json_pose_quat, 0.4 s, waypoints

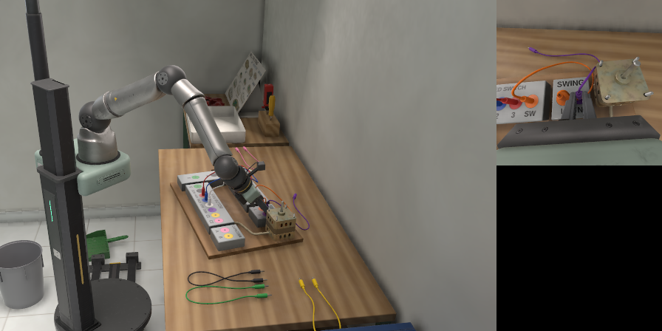R 221 -676 938, 56 -32 -76, -49 -87 0, 11. Base. Camera -995 -1537 1805, 71 55 -43, 63 -78 5
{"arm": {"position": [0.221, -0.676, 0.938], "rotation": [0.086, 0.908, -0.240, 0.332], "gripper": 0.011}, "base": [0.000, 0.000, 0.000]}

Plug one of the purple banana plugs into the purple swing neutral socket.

{"arm": {"position": [0.217, -0.675, 0.972], "rotation": [0.087, 0.909, -0.241, 0.330], "gripper": 0.000}}
